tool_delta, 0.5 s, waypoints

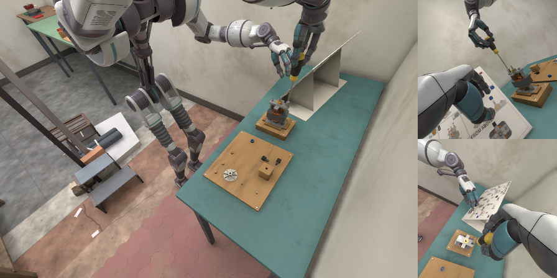R 264 374 645, -20 96 -18, 68 26 68, 24, tips 21 36 153, 34 81 154, 9 81 154. L 308 566 871, 22 79 -57, -27 61 74, 40, tips 21 -28 153, 30 -89 155, 6 -89 154. Base. Camera 1524, -9 76 65, 99 12 0

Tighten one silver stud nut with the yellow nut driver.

R501501500500527602485t503515496i499492498m500493498 L500500500500500500501t500500500i500500500m500500500
